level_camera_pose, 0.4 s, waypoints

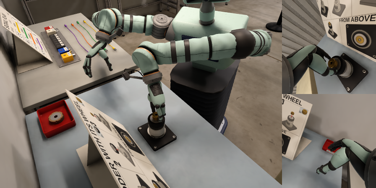R -186 443 657, 18 91 -37, -89 -1 -45, 70, tips 13 -2 105, 18 81 106, 4 81 106. L 22 514 481, 0 100 -1, -39 1 92, 21, tips 13 -16 104, 12 -63 105, 5 -36 62. Base. Camera 619, -4 65 76, 100 6 0
R453611414518591463411499455070t500500500i500500500m500500500 L505628370500600499461501592021t500500500i500500500m500500500 B500500500

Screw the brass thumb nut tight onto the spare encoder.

L505629371500600499461501592021t500499500m500500499
